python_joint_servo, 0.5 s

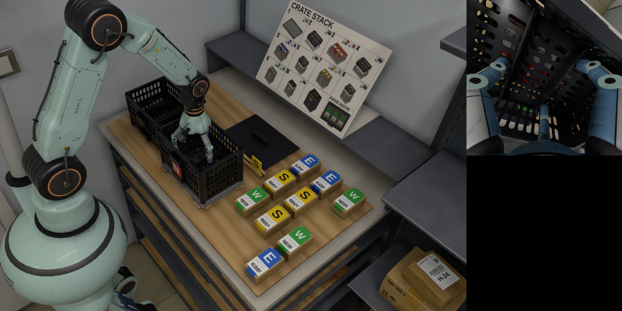R joints -2 20 120 0 35 -89, 407 14 129, -1 1 -100, 0 100 1, 116, tips 0 -69 147, 55 33 147, -56 33 147. Torso joints 312. Base. Camera -105 -831 1091, 43 55 -71, 79 -62 0
arm.servo_j([-0.030, 0.352, 2.100, 0.008, 0.612, -1.546])
arm.gripper.move(0.116)
arm.move_thumb(0.000, -0.069, 0.147)
arm.move_index(0.055, 0.033, 0.147)
arm.move_middle(-0.056, 0.033, 0.147)
torso.move(0.312)
base.move(0.000, 0.000, 0.000)

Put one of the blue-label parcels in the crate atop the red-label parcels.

arm.servo_j([-0.031, 0.297, 2.085, 0.007, 0.682, -1.545])
arm.gripper.move(0.111)
arm.move_thumb(0.000, -0.064, 0.147)
arm.move_index(0.055, 0.032, 0.147)
arm.move_middle(-0.055, 0.032, 0.147)
